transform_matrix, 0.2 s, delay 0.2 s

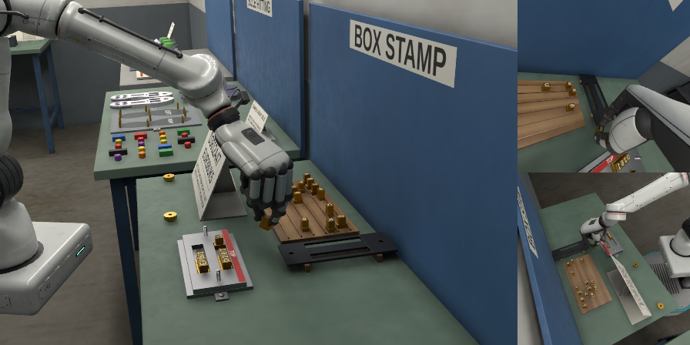R 649 9 80, -2 1 -100, 89 -46 -2, 1, tips 21 51 176, 23 84 178, 9 63 95, -14 59 84, -31 58 76. Base. Camera 810 -1025 563, -15 92 -35, 99 15 -4
matrix: 0.460 0.887 -0.022 0.649 0.888 -0.460 0.006 0.009 -0.005 -0.023 -1.000 0.080; gripper: 0.001; thumb: 0.021 0.051 0.176; index: 0.023 0.084 0.178; middle: 0.009 0.063 0.095; ring: -0.014 0.059 0.084; little: -0.031 0.058 0.076
base: 0.000 0.000 0.000

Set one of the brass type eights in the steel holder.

matrix: 0.155 0.983 -0.093 0.602 0.988 -0.154 0.022 -0.019 0.007 -0.096 -0.995 0.082; gripper: 0.000; thumb: 0.022 0.055 0.175; index: 0.023 0.081 0.177; middle: 0.009 0.062 0.094; ring: -0.014 0.060 0.084; little: -0.030 0.058 0.076
